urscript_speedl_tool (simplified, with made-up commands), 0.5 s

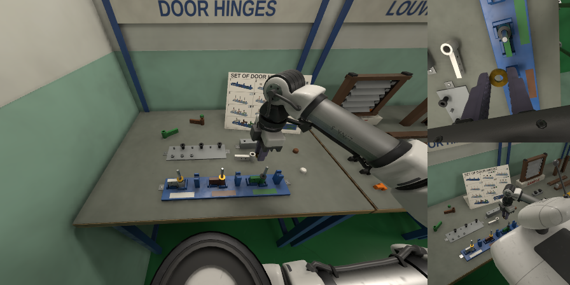R 152 353 313, 0 100 3, 4 3 -100, 23. Base. Camera 519, 0 69 72, 100 0 0

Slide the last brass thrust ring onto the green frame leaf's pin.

speedl(in_tool([0.051, 0.028, 0.000, 0.00, 0.00, 0.00]), a=5)
rq_move(210)
set_base([0.000, 0.000, 0.000])
